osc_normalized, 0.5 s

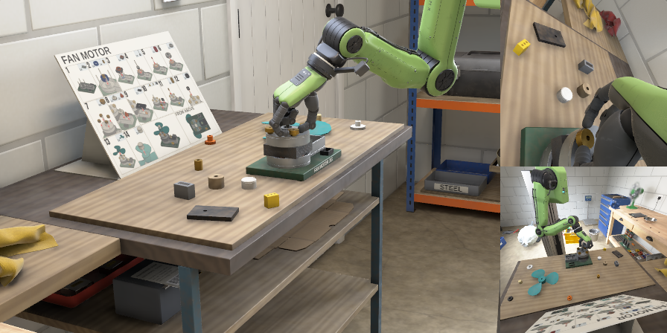R 410 -256 98, -1 -22 -98, 100 -4 0, 12, tips 16 29 106, 21 67 108, 7 44 72, -10 40 64. Base. Camera 1161 1062 491, -42 -86 -29, -89 45 -4

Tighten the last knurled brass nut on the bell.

[0.000, 0.000, 0.000, 0.000, 0.000, 0.000, 0.99, -0.007, 0.069, -0.012, 0.000, -0.072, -0.019, 0.000, 0.000, 0.000, 0.000, 0.000, 0.000, 0.000, 0.000, 0.000]
